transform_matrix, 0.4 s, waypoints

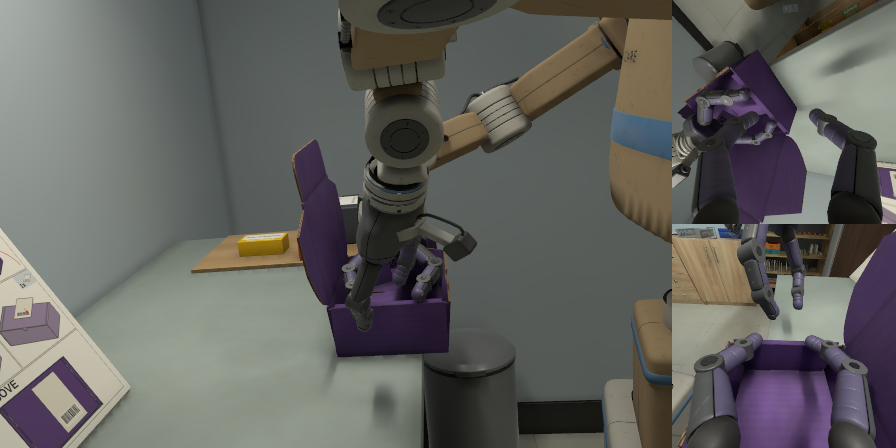R 375 113 75, -18 93 -31, 98 19 0, 50, tips 0 -33 146, 0 33 146. L 366 173 94, 27 -43 -86, 32 88 -33, 60, tips 0 38 146, 0 -38 147. Base. Camera 175 809 344, 34 -91 -24, -94 -32 -11
right matrix: -0.060 0.983 -0.176 0.375 0.307 0.186 0.933 0.113 0.950 0.002 -0.313 0.075; gripper: 0.050; thumb: 0.000 -0.033 0.146; index: 0.000 0.033 0.146
left matrix: -0.906 0.324 0.270 0.366 0.190 0.885 -0.425 0.173 -0.377 -0.334 -0.864 0.094; gripper: 0.060; thumb: 0.000 0.038 0.146; index: 0.000 -0.038 0.147
base: 0.000 0.000 0.000

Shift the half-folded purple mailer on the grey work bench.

right matrix: -0.058 0.983 -0.173 0.375 0.336 0.182 0.924 0.112 0.940 -0.004 -0.341 0.059; gripper: 0.052; thumb: 0.000 -0.033 0.145; index: 0.000 0.037 0.147
left matrix: -0.628 0.734 0.259 0.366 0.502 0.636 -0.586 0.186 -0.594 -0.238 -0.768 0.084; gripper: 0.059
base: 0.000 0.001 0.000
